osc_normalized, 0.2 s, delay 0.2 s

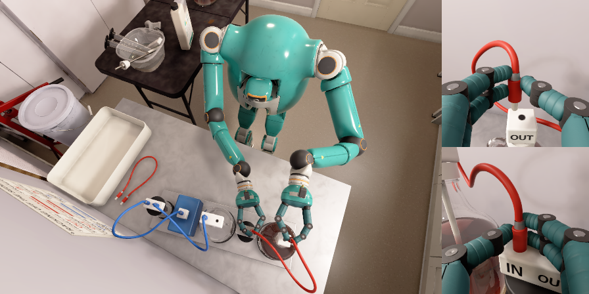R 689 162 169, 87 49 -1, 49 -87 2, 5, tips 0 -8 142, 12 12 146, -12 15 147. L 673 265 320, 99 12 -5, 12 -99 -4, 8, tips 0 13 145, 12 -11 146, -12 -13 147. Base. Camera 746 148 1006, -35 -24 -90, -37 92 -10

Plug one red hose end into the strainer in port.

[0.000, 0.000, 0.000, 0.000, 0.000, 0.000, 1.00, 0.000, 0.000, 0.000, 0.000, 0.000, 0.000, 0.000, 0.000, 0.000, 0.000, 0.000, 0.000, 0.000, 0.000, 0.000, 1.00, 0.000, 0.000, 0.000, 0.000, 0.000, 0.000, 0.000, 0.000, 0.000, 0.000, 0.000, 0.000]
